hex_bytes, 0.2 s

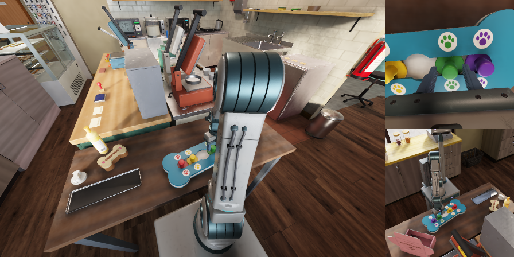R 114 578 451, 0 100 0, 87 0 49, 49. Base. Camera 638, 0 69 72, 100 0 0

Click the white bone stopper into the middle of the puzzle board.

85A6DC6E98047FA7E56F1800800800
